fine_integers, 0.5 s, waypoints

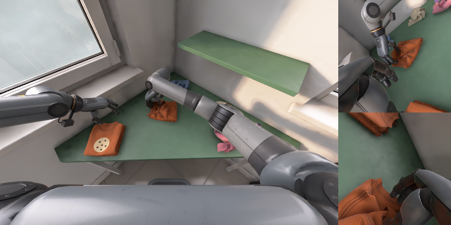R 588 89 829, 0 -27 -96, 7 96 -27, 41, tips 17 18 124, 26 75 125, 6 75 124, -15 74 121. L 418 288 952, 0 -1 -100, -72 70 -1, 62, tips 17 -7 123, 27 -86 125, 6 -86 125, -16 -86 121. Base. Head 0 54. Camera 123 0 1401, 58 0 -81, 0 -100 0
58835,8938,82910,1152,30996,-4209,4094,1655,1791,12371,2614,7550,12454,560,7519,12437,-1501,7419,12130,41783,28796,95238,-12202,28948,-116,6236,1709,-719,12322,2714,-8608,12488,560,-8602,12467,-1611,-8611,12072,0,0,0,2,9494

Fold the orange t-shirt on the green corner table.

58361,12084,83301,1239,31101,-2492,3939,1675,1818,12386,2586,7547,12449,560,7462,12459,-1496,7476,12128,41785,28779,95239,-12203,28947,-114,6238,1720,-720,12324,2707,-8638,12486,560,-8595,12466,-1604,-8631,12073,1,0,3,2,9490
